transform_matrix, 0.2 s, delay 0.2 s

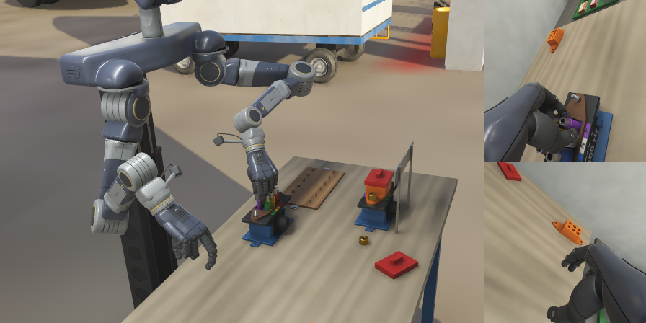R 383 -393 1006, 0 0 -100, 100 1 0, 69, tips 15 5 125, 24 88 126, 6 89 126, -10 40 66, -21 39 60. L 356 -16 967, 1 0 -100, -72 70 0, 8, tips 16 -30 124, 16 -62 126, 6 -45 62, -10 -43 56, -22 -42 51. Base. Camera 992 -1176 1668, -47 79 -40, 87 48 -7
right matrix: -0.014 1.000 -0.002 0.383 1.000 0.014 0.000 -0.393 0.000 -0.002 -1.000 1.006; gripper: 0.069; thumb: 0.015 0.005 0.125; index: 0.024 0.088 0.126; middle: 0.006 0.089 0.126; ring: -0.010 0.040 0.066; little: -0.021 0.039 0.060
left matrix: -0.698 -0.716 0.006 0.356 -0.716 0.698 0.000 -0.016 -0.004 -0.005 -1.000 0.967; gripper: 0.008; thumb: 0.016 -0.030 0.124; index: 0.016 -0.062 0.126; middle: 0.006 -0.045 0.062; ring: -0.010 -0.043 0.056; little: -0.022 -0.042 0.051
base: 0.000 0.000 0.000

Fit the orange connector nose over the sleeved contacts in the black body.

right matrix: -0.014 1.000 -0.002 0.383 1.000 0.014 -0.001 -0.393 -0.001 -0.002 -1.000 1.006; index: 0.024 0.089 0.126; little: -0.022 0.039 0.060
left matrix: -0.698 -0.716 0.007 0.357 -0.716 0.698 0.000 -0.016 -0.004 -0.005 -1.000 0.998; gripper: 0.016; thumb: 0.016 -0.026 0.124; index: 0.016 -0.067 0.126; middle: 0.006 -0.044 0.068; ring: -0.010 -0.041 0.061; little: -0.021 -0.040 0.055
